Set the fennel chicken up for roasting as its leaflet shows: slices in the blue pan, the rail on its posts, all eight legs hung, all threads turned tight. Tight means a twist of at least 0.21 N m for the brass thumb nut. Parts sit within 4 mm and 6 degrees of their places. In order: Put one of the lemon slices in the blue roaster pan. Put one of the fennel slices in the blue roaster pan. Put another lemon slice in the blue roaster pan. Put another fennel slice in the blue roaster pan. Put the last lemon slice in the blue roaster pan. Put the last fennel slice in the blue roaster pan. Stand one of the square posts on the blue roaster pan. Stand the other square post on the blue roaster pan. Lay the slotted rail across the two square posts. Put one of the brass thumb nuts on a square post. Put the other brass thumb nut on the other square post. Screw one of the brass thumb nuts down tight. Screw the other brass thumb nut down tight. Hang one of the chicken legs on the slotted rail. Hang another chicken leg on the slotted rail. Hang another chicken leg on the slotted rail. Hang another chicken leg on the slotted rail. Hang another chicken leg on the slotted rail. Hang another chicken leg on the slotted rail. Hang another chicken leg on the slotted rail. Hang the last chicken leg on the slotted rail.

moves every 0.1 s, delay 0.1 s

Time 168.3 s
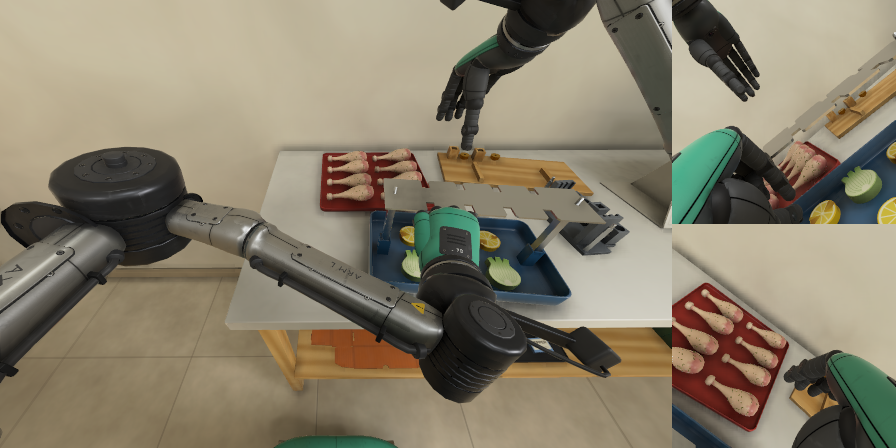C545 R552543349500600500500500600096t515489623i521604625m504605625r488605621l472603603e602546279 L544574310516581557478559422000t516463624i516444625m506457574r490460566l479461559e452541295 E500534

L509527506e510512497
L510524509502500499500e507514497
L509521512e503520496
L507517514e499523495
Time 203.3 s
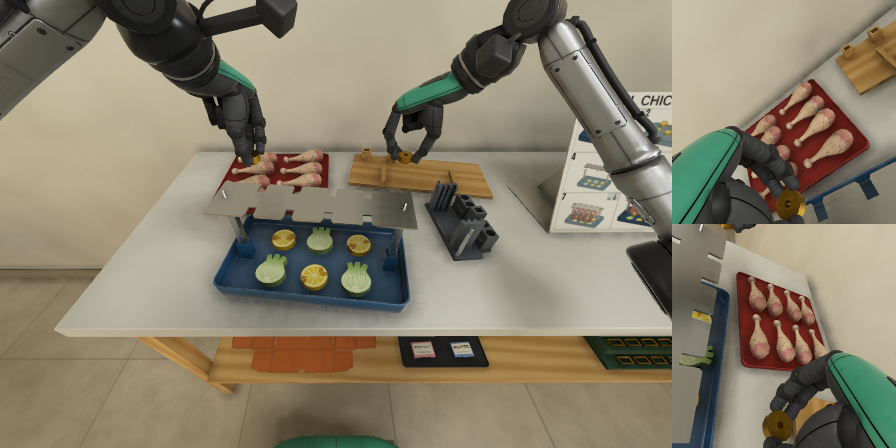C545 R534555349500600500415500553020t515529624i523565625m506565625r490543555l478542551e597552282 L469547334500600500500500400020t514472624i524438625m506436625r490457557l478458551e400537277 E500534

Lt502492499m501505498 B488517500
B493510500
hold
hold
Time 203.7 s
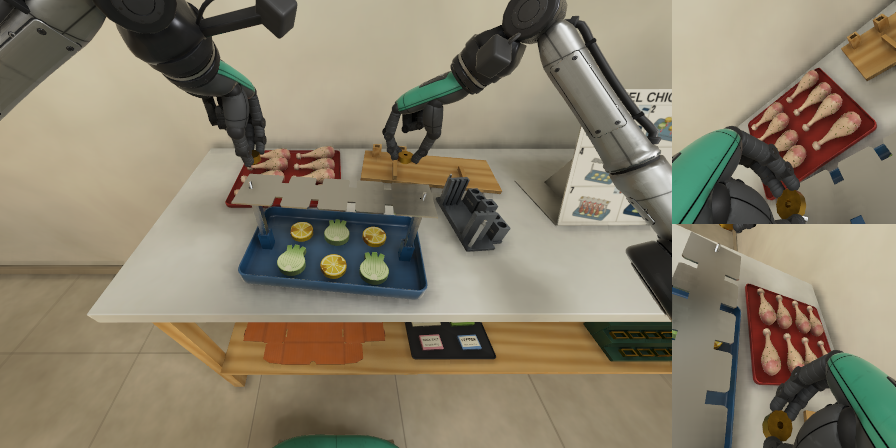C545 R534555349500600500415500553020t515529624i523565625m506565625r490543555l478542551e598552282 L470547334500600500500500400020t515472625i524438625m507436625r490457557l478458551e400537278 E500534

hold
hold
hold
hold
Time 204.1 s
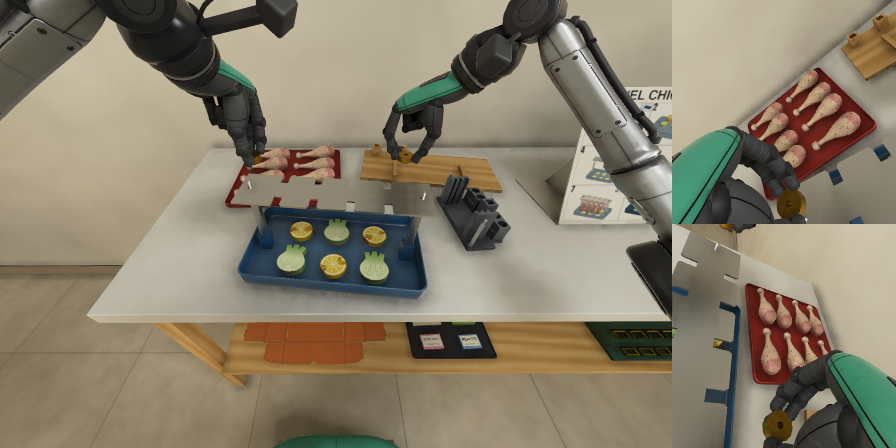C545 R534556349500600500415500553020t515529624i523565625m506565625r490543555l478542551e597552281 L469547334500600500500500400020t515472625i524438625m507436625r490457557l478458551e399537277 E500534

Lt501493498m499504499l501501500
hold
Lm499504498
hold
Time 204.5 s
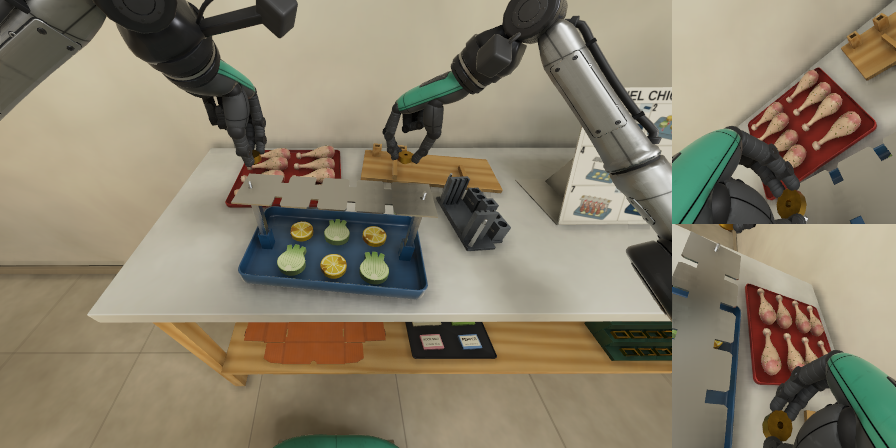C545 R534555349500600500415500553020t515529624i523565625m506565625r490543555l478542551e597552281 L469547334500600500500500400020t515472625i524438625m506436625r490457557l478459551e400537277 E500534

Lt500492498
R500501500 L500501500
Re500496497 Le499496497
Re500492494 Le498492494
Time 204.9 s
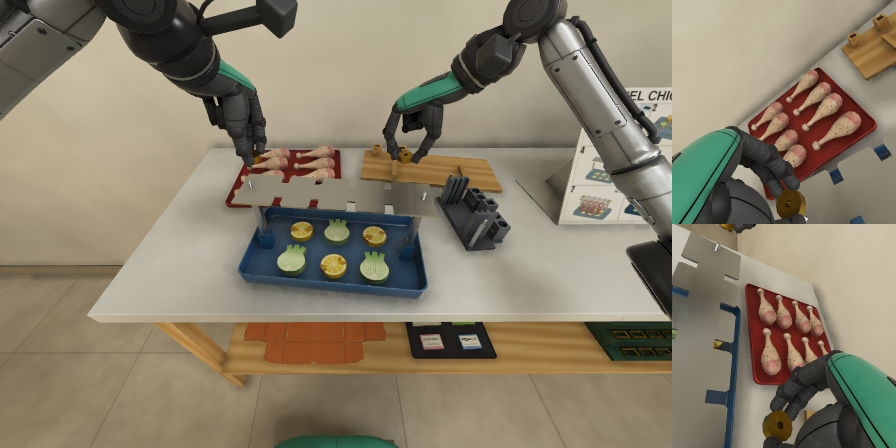C545 R534555349500600500415500553020t515529624i523565625m506565625r490543555l478542551e597552281 L469547334500600500500500400020t515472624i524438625m506436625r490457557l478459551e400537277 E500534

R500499499e500488491 Le498488491
Re500488490 Le497488491
Re500487490 Le497486490
Re500487491 Le497486491
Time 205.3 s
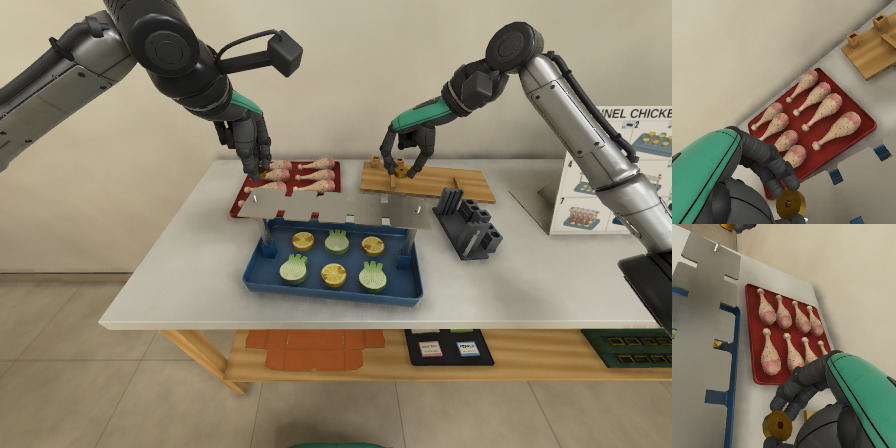C543 R534563352500600500415500553020t515529624i523565625m506565625r490543555l478542551e597556282 L470554337500600500500500400020t515472624i524438625m506436625r490457557l478459551e399540278 E500534

R500500500e500487492 Le498487491
Re500488493 L500500500e499489493
R500498499e500490494 L500499500e499491494
Re500494496 L500499499e499493496
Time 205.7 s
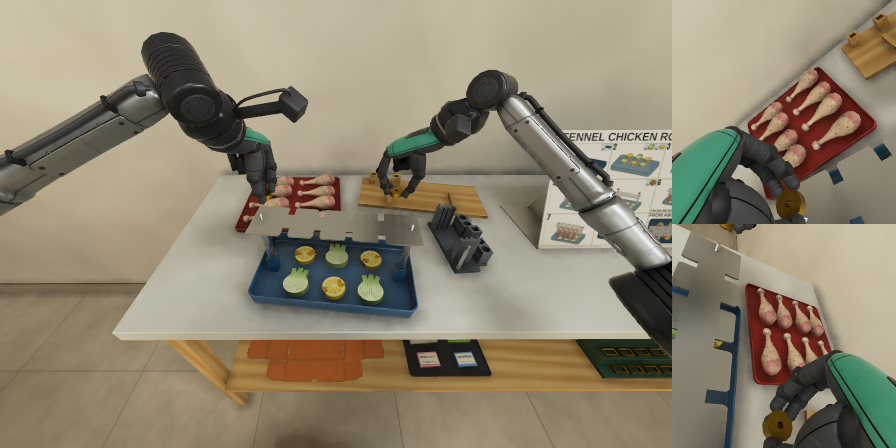C541 R534572356500600500415500553020t515529624i523565625m506565625r490543555l478542551e597559282 L469563341500600500500500400020t515472624i524438625m506436625r490457557l478459551e398544278 E500534

hold
hold
hold
hold
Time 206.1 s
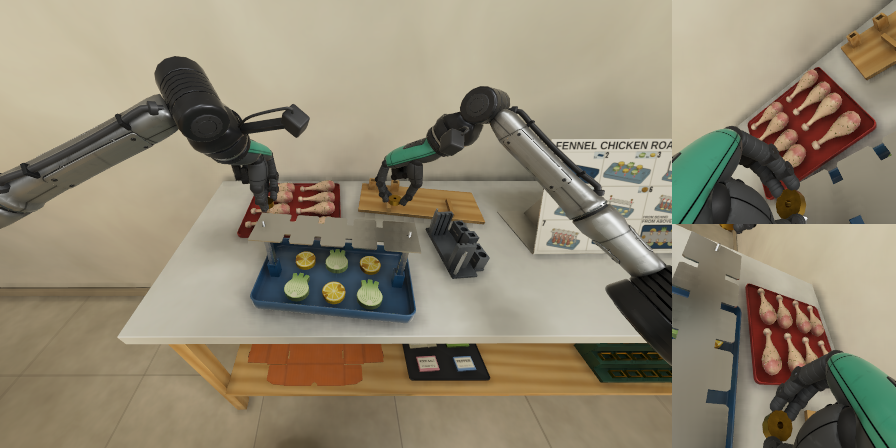C541 R534575357500600500415500553020t515529624i523565625m506565625r490543555l478542551e597560282 L469566342500600500500500400020t515472624i524438625m506436625r490457557l478459551e398545278 E500534

hold
R501498495500494500500 L497502500500495500500
R502498490500486500500 L494506502500489500500
R503498485500479500500 L492511503500483500500
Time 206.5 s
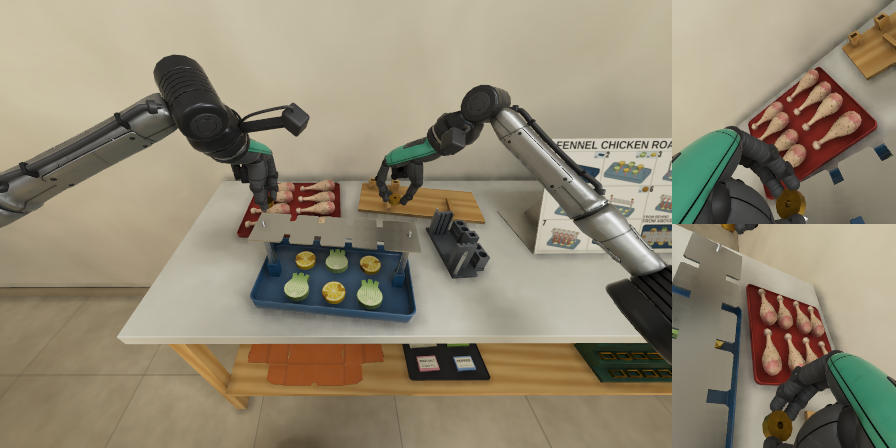C541 R534574356500600500414500550020t515529624i523565625m506565625r490543555l478542551e597560282 L469566342500600500502500400020t515472624i524438625m506436625r490457557l478459551e398545278 E500534

R504498482500474500500 L490513503500480500500
R504497480500471500500 L491513502500482501500
R503497479500470500500 L493509502500486501500
R503497479499470500500 L496504501500492500500
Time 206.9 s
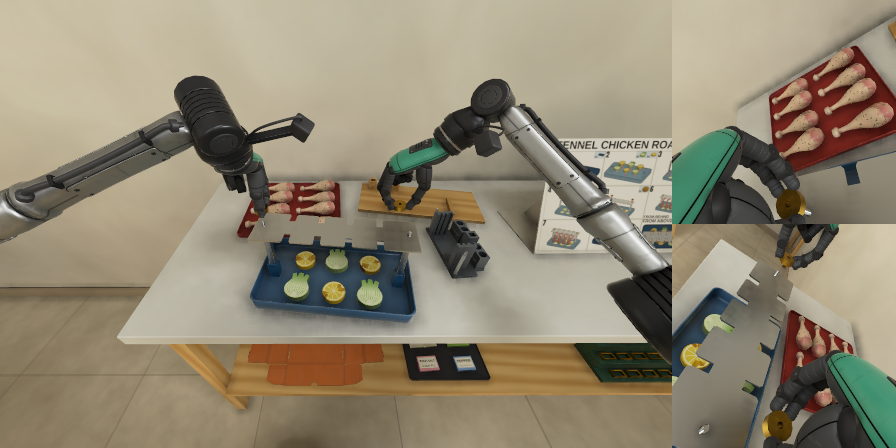C541 R536574350500600501403500523020t515529624i523565625m506565625r490543555l478542551e597560282 L466571343501600500525500403020t515472624i524438625m506436625r490457557l478459551e399546279 E500534

R504497479499470500500
R504497479499470500500
R503497480500471500500e500488504
R502497483500475500500e504483503
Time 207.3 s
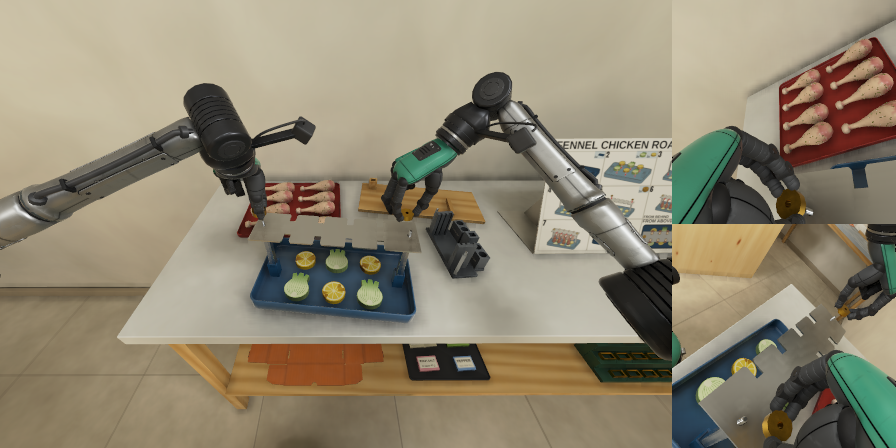C541 R538573341500600500403500476020t515529624i523565625m506565625r490543555l478542551e595559284 L464573343500600500534500406020t515472624i524438625m506436625r490457557l478459551e400547279 E500534

R503497487499482500500e505484502
R502499493499490500500e502492502
hold
hold
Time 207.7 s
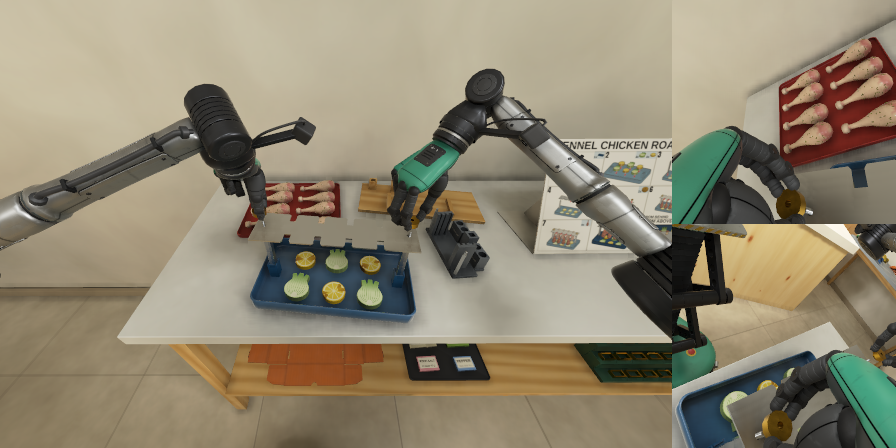C541 R538572336500600500413500451020t515529624i523565625m506565625r490543555l478542551e596554285 L464573343500600500534500406020t515472624i524438625m506436625r490457557l478459551e400547279 E500534

hold
hold
hold
R499499499
L500500500
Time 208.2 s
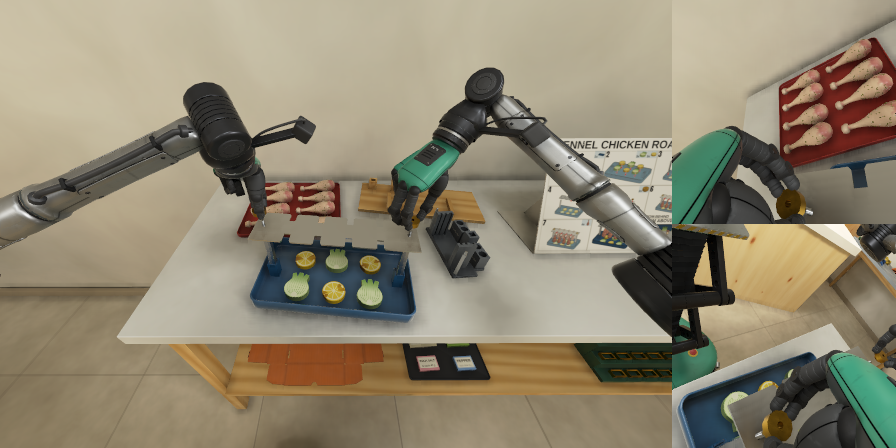C541 R538572335500600500413500451020t515529624i523565625m506565625r490543555l478542551e596554285 L464572343500600500534500406020t515472624i524438625m506436625r490457557l478459551e400547279 E500534

hold
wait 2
R501503500 L500504499500499501500
R502507501 L501508499
R502508501 L501510499500499500500
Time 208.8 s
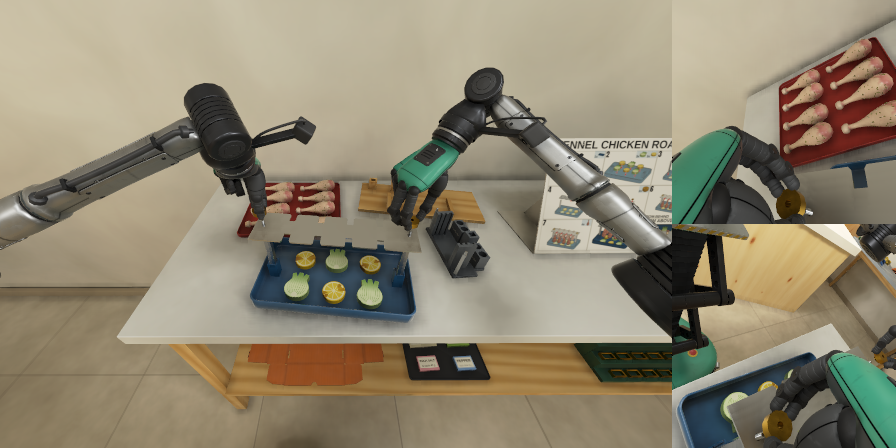C541 R538573335500600500413500451020t515529624i523565625m506565625r490543555l478542551e596554285 L464573343500600500534500406020t515472624i524438625m506436625r490457557l478459551e400547279 E500534

R501506500500499500500 L500508500
R500505500 L499508500
R500506500 L500508499
R500507500 L500508499t501490497i499504499r500499499l500499500
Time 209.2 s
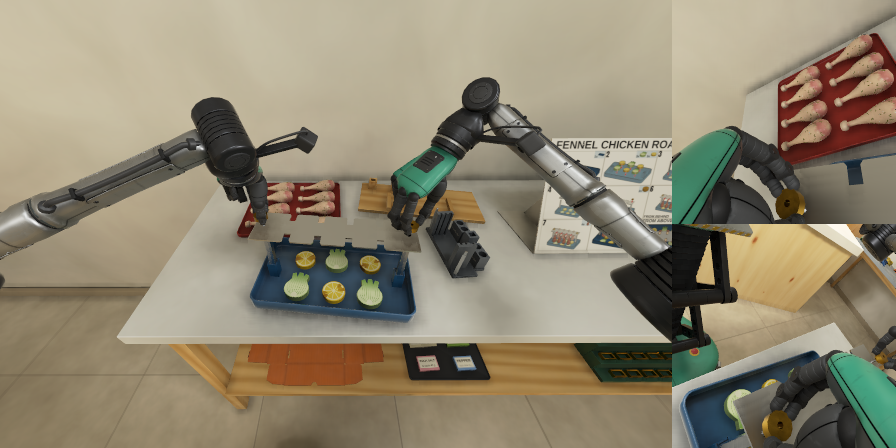C541 R539576336500600500414500450020t515529624i523565625m506565625r490543555l478542551e596555284 L464576343500600500535500406019t515471624i524438625m506436625r490457557l478459551e400549279 E500534

R500508500 Lt501489497m501506498
R501507501 Lt500493498i499503500m501504499
Ri500494498m500497499
Li499503499
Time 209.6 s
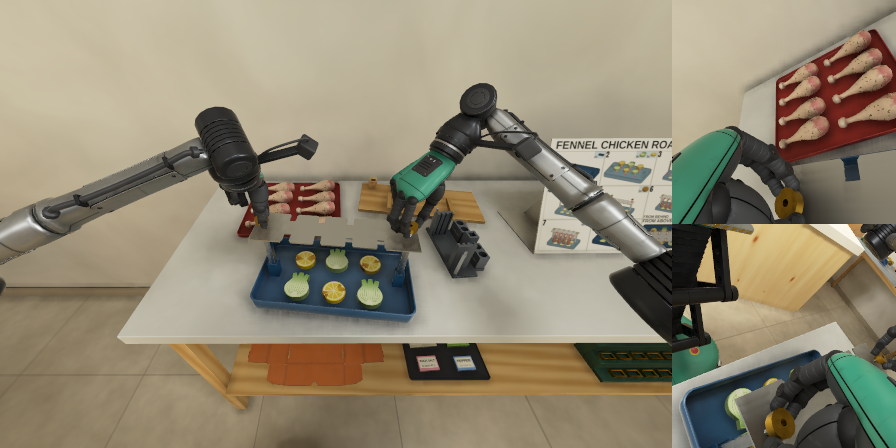C541 R539577336500600500414500450020t514529624i523565625m506564625r490543555l478542551e597556284 L465578343500600500535500406019t515471624i524438625m507435625r490457556l478458551e400549279 E500534

hold
hold
hold
R500499500500522500500t503508499m500498500 L500499500500521500500
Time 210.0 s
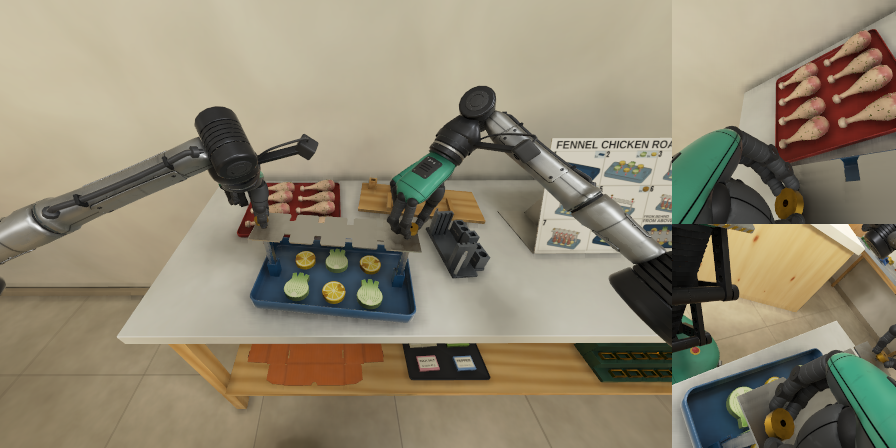C541 R539578336500600500414500450020t514529624i524564625m506564625r490543555l478542551e597556284 L465578343500600500535500406019t515471624i524438625m507435625r490457556l478458551e400549279 E500534

R500500500500544500500 L500499500500543500500e473495475
R501499499500555500500 L499499499501555500500
R500498498501556500500 L499497499501556499500t501491498
R500499499501556500500t501508498i499495499 L499497500501556499500i499504499m499505499
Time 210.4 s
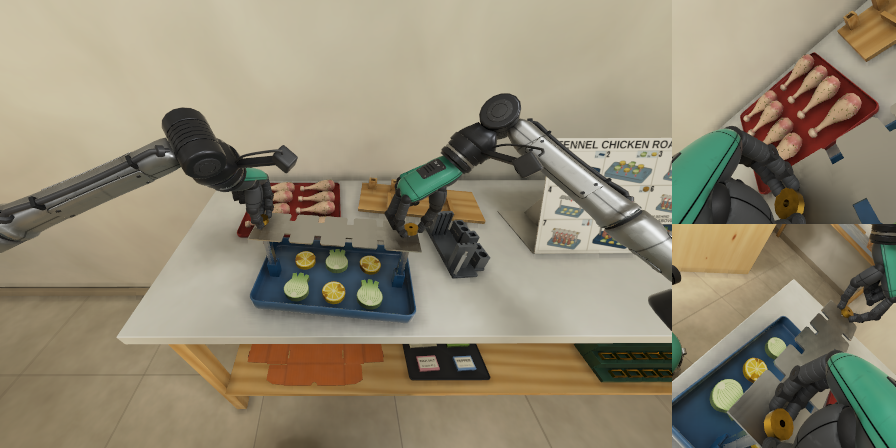C541 R539578336501600500400501496020t515529624i524565625m506564625r490543555l478542551e606558276 L465579343499600499488499401020t516471624i524438625m507436625r490457556l478458551e392548271 E500534

R500500500500556500500 L499497501501556498500t499490498
R500500500500556500500 L499497501501556498500i499505499
R499499500501556500500t501509498i499493498m500496499e507493494 L499497501501555498500t498490497
R499499500501555500500 L500498501501555499500
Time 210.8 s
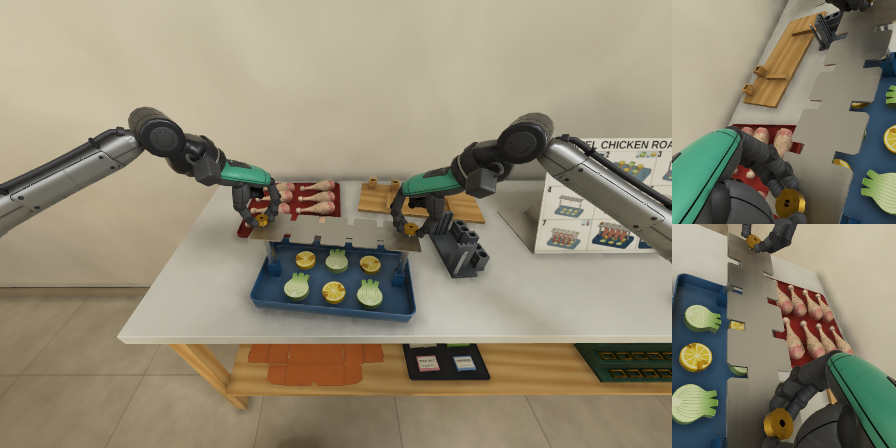C541 R539578336501600499420501561020t515529624i524565625m506564625r490543555l478542551e615557266 L464579343499600499427499431019t516471624i523438626m506436625r490457556l478458551e390549269 E500534

R500499500501555500500 L501498501501556499500
R500500500501556500500 L501498501500557499500e536496534
R500499500501552499500t501507498i499495499m500498499 L501498500500553499500t498493498i500503499m500503499
R499499500500533499500t500503500i500498500m500499500 L501498500500533500500t499498500i500501500m500501500
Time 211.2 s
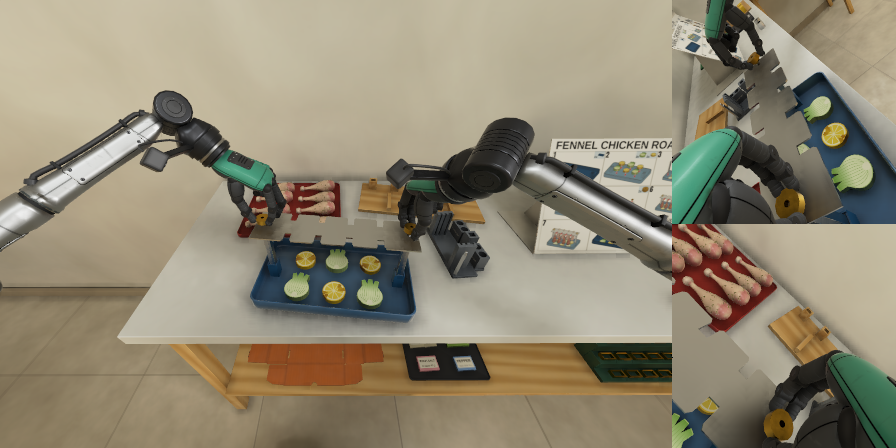C541 R539578336500600500486500599020t515529624i525564625m506564625r490543555l478542551e611557271 L464579343500600500400500502019t516471624i523438626m506436625r490457556l478458551e401550279 E500534

R499500500500509499500t500499500i500501500m500501500 L501500500500509500500t500501500i500499500m500499500
R500501499499479499500t500499500i500502500m500501500 L501500500500480501500t500501500i500498500m500498500
R500501499499457499500t501498500i500502500m500502500 L500499500500458501500t499502500i500498500m500498500
R500499499500447500500t501498500i500503500m500503500 L500499500500447500500t499502500i500497500m500497500
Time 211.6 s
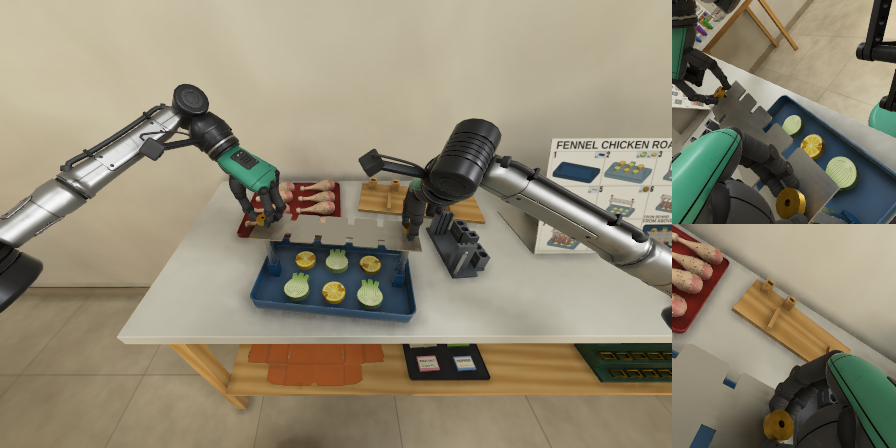C541 R539579336500600500513500599023t515527625i525566625m506565625r490543555l478542551e608558274 L464579343500600500404500529022t517473625i524437626m506435626r490457556l478458551e405550282 E500534

R500499499500445501500t500495500i500505500m500506500r500499501l500499501 L499499500500445499500t500505500i499493500m500495500r500501501l500501501e466496468
R501499500500444501500r500499502 L500500499500445499500t500505500i499492499m500495500r500500503
R501500500500444501500i499502500r500498506l500499504 L500500499500445499500t499503500i500495500r500501504l500501503
R500500500500444501500t500499500i499501500r500499504l500499504 L501500499500445499500t499500500r500501503l501502506
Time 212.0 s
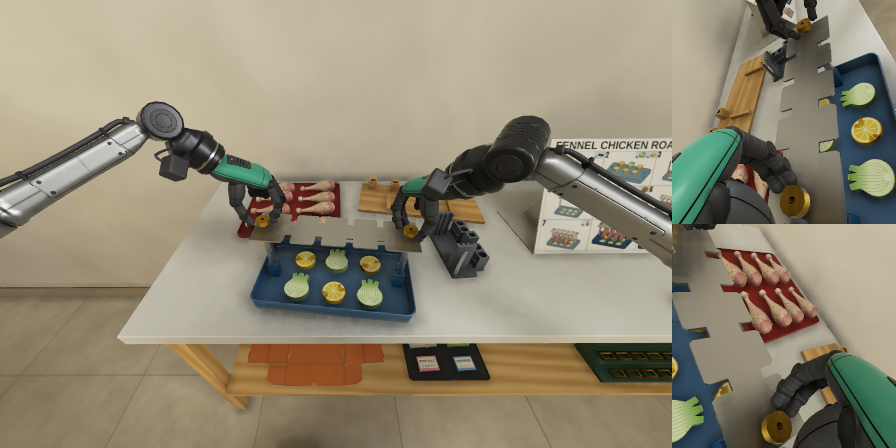C541 R539579336501600499442501581032t515523625i525570625m506570625r490542557l478541551e615556266 L464579343499600500411499455032t516477625i523430626m506430626r490457557l478459552e392549271 E500534

R500499500500445502500t500505500i499497500m500497500r500498508l501498507 L501499500500445500500t499495500i501503500m500504500r500503507l501502507
R500499501500445502500t500507500i500495500m500495500 L500499500500445500500t500493500i500506500m500506500r500502506
R500500500500445501500m500495500 L501500500500445500500i500507500
R499500500500444500500t500505500i500495500m500495500 L500500500500445501500t500495500i500506500m500506500
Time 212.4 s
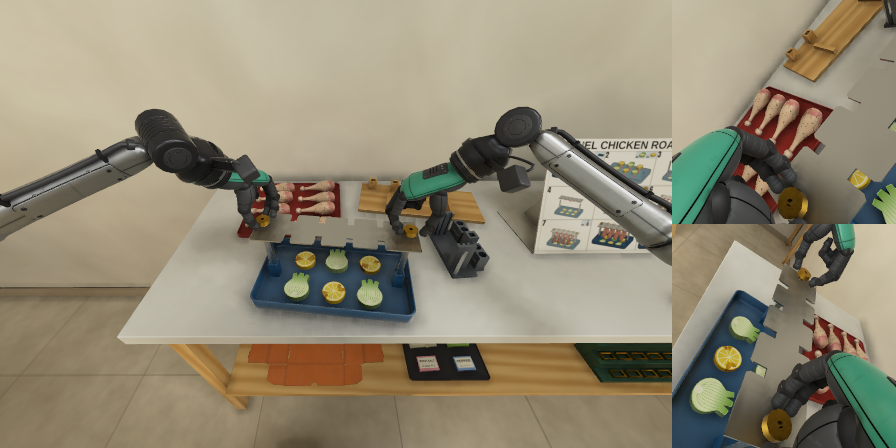C541 R539579336500600500401500517027t515526625i524568625m506569625r490540565l479539558e610558272 L464579343500600500468500405028t515475625i524431626m506432626r490460565l478461559e390548269 E500534

R499500500499452500500t500501500i499500500m500499500e468492530 L500500500500452501500t500497499i500502499m500502499e526500527
R499499500499489500500t500506498i499498499m500498499r500501499 L500499501500489501500t501493498i499503499m500503499r500500499l501500498
R500499499500531499500t500510497i499497499m500497498r500500497l500500498 L500500500500531501500t502489497i499504499m500504498r500500497
R501500498500554499500m500496498l501500497 L500499499500554501500l501500497
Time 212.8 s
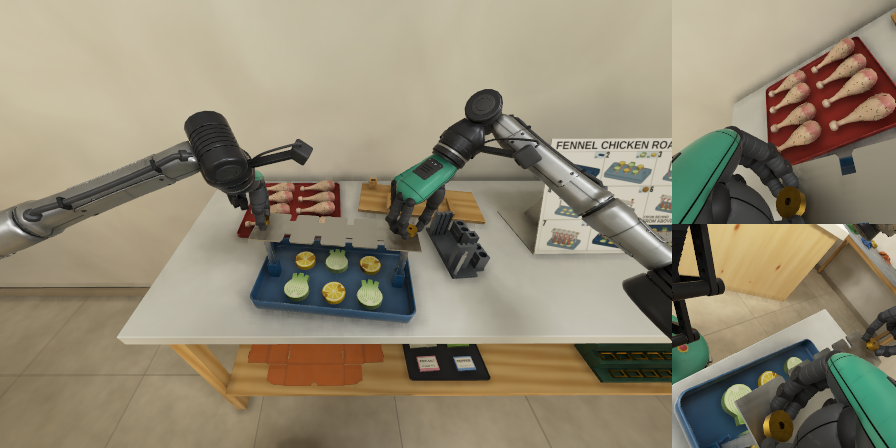C541 R539579336500600500407500463022t516528625i523565625m506566625r490540566l479539559e600556281 L465579343501600500522500402022t514472624i524435625m506436625r490460566l479461559e397548275 E500534

R501499499500559500500i500496499m500494498r500500497 L500498498501559500500i500505499r500500497
R500499500500558500500t502509498r500500497l501501497 L499498500501558500500m500504499r500500497l501500497
R500499501501557500500r500500497 L499499501501557499500i499506498
R500499501501557500500r500500497l500500498e514491486 L499499502500557499500r500500497l500500498e507501509
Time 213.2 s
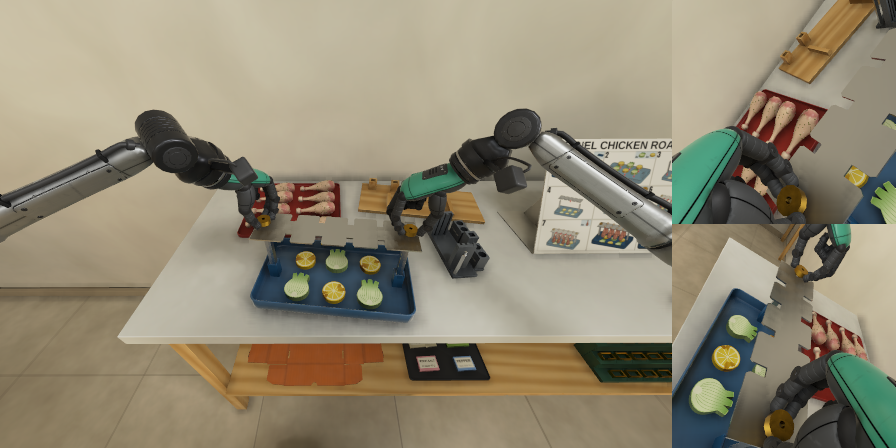C541 R539579336501600499408501539020t515530624i524564625m507566625r490540562l479539556e613557269 L465579343499600500447499415020t516471624i524435626m506436625r490460562l479461556e389548268 E500534

R500499500501558500500r500500497l500500498 L500498501500559499500r500499497l500500498
R500499500500559500500 L501498501501559499500
R500499501500559500500 L501498501501560499500r500499498l500499498
R500499501501559500500t502509497r499501498l500501499 L501498500500560499500
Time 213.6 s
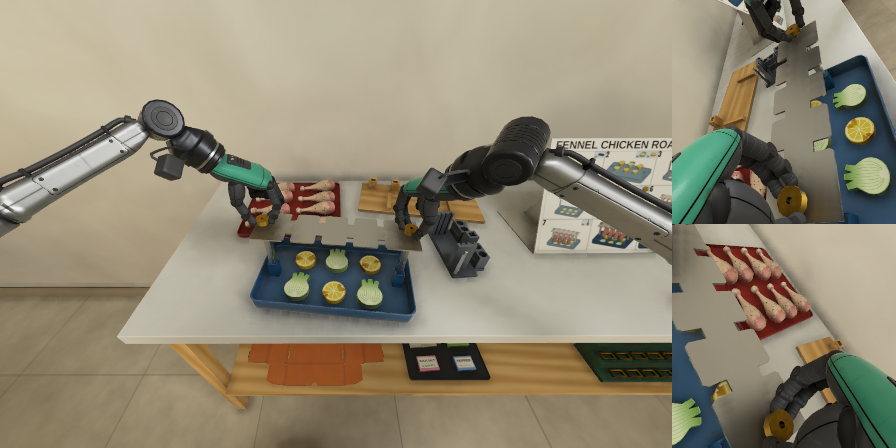C541 R539579335500600499465501594020t515530624i524564625m507565625r491540559l479539553e615555267 L464579343500600500402500480020t516471624i524435625m506437625r490460559l479461553e395549274 E500534

R500498500501557499500t502508498i499498500m499496499r500501499 L501499499500557500500t499492498i500505499m500503499r500499499
R500498500500538499500t500503500i500499500m500499500 L502498499500538500500t500497500i500502500m500501500r499500500
R499499499499512499500t499500500i500501500m500501500r500499501l500499501 L501498499500513500500t500501500i500499500m500499500r500500501l500501501e511494508
R500499499499481499500t500499500m500501500r500499501 L500499499499482500500t500501500m500499500
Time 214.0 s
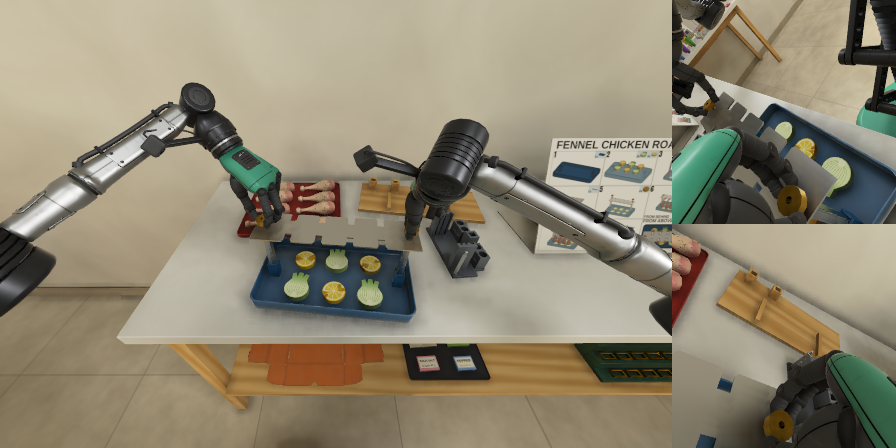C541 R539579336499600501536500593021t516529624i523564625m506566625r491541557l479540552e603558277 L464579343500600500413500550020t516471624i524434626m506436625r490459557l478460552e410549286 E500534

R500500499500457500500t500499500i500502500m500502500 L500499499499458500500t500502500i500498500m500498500
R501500499500445500500t500498500i500503500m500503500e533491468 L500499499499445500500t500502500i500497500m500497500e459504467
R501500499500441500500t499495500i500505500m500505500r500500501 L500499499500442500500t500505500i500495500m500494500r500500501l501500501
R501500500500441501500r500500502l500500502 L500499499500442500500i500497500r500500503l500500503
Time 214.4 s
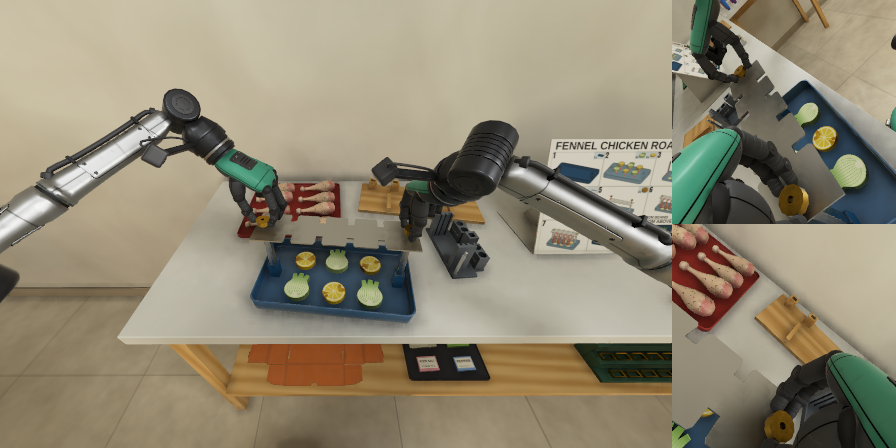C541 R539579336501600500490500599025t516527625i524566625m506568625r491540558l478539553e612556270 L464579343500600500400500505025t516474625i524432626m506434626r490459558l478461553e400550279 E500534

R500500500500441501500m500502500r500501504 L500500499500442499500t499503500m500496500r500500504l500500503
R500499500500442501500r500501504l500501504 L500500500500443499500r500500504l500500502
R500499500499443502500t500504500m500498500r499500506l501500505 L501500500500444499500t499497500i500502500m500502500r500501505l501500504
R500499500499443502500t500507500i500497501m500495500 L501499500500444500500t499494500i500506500m500506500
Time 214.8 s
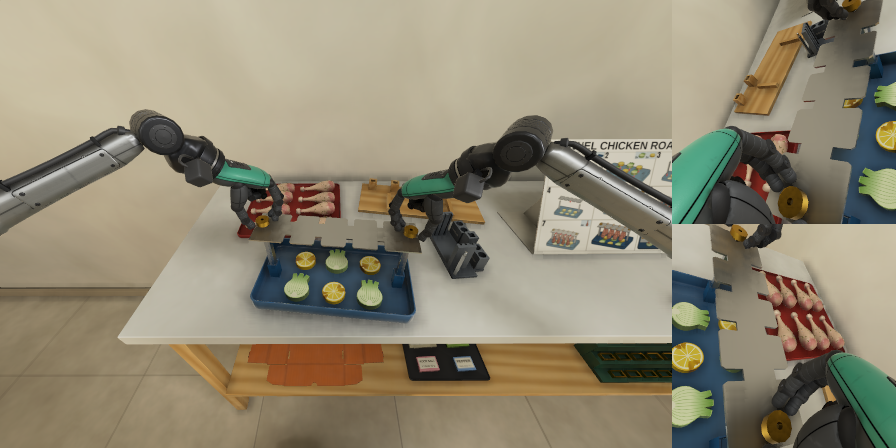C541 R539579336502600500420501560033t515523625i524570625m506572625r491540562l478539555e615555267 L464580343500600499428499431034t516478625i524429626m506429626r490459562l478461556e389548268 E500534

R500500500500442502500m500495500 L501500500500443501500e511497515
R499500500500441501500t500505500i500496500m500495500 L501500500500442501500t500495500i500506500m500506500l500500501
R499500500499443500500t500501500i500496500 L501499500500443501500t501497499i500501499m500501499
R499499500499460500500t500504498i500497499m500498499r500501499 L500499500500460501500t501493498i499502499m500502498r500499498l500500498
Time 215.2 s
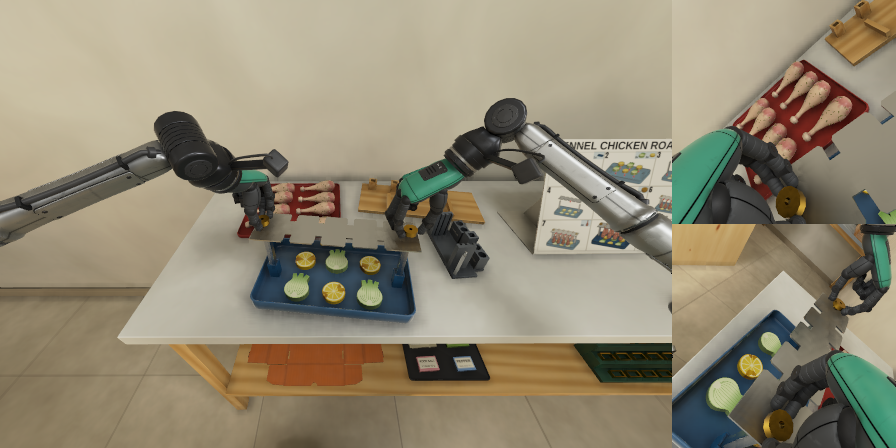C541 R539579336500600501401500484023t515529625i524567626m506567626r490540566l479539559e605557277 L464579343501600500500500400023t515473625i524435626m506434626r490460566l479461559e393547273 E500534

R499499499499481500500t500509497i499496499m500497498r500500497l500500497 L500500500500481501500t501490497i499503499m500503498r500500497
Lt501492498i499504499l501500497
Rt499507498r500500497 Lt502492498i499505499m500504499r500500497l501499497
Rr500500497l501501498 Lm500505499r500500497
